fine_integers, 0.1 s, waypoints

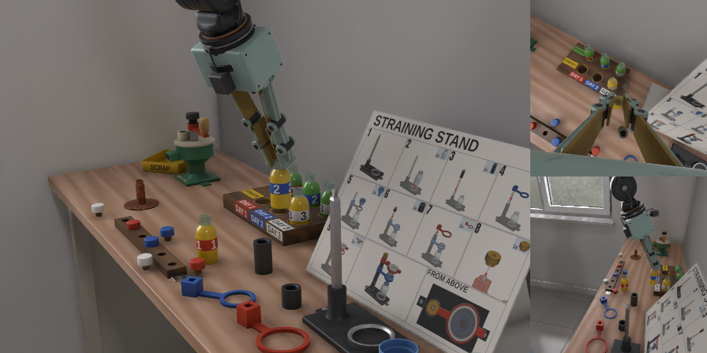R 837 325 189, 40 16 -90, 38 -93 1, 21. Base. Camera 230 -920 554, 41 87 -28, 90 -43 -5
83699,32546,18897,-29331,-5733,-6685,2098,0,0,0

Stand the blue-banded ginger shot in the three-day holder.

85817,39757,21432,-28918,-6541,-6662,7,-8,-19,-3
